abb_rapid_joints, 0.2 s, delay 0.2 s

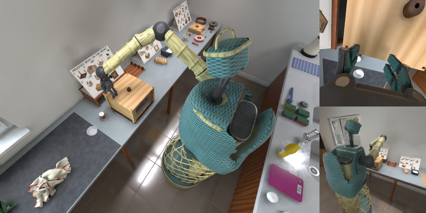R joints 119 5 50 83 -52 -63 -30, 787 114 285, -1 -1 -100, -100 3 1, 76. Torso joints 739. Base. Camera 65 565 1237, 28 -48 -83, -85 -52 2
MoveAbsJ [119.2,4.9,50.3,83.5,-51.7,-62.9,-30.2], vmax, fine, tool0;
g_MoveTo 76.0;
Set_torso [738.9];
Set_base [0.0,0.0,0.0];

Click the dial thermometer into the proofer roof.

MoveAbsJ [112.8,-3.6,51.0,70.1,-50.9,-64.7,-31.9], vmax, fine, tool0;
g_MoveTo 75.9;
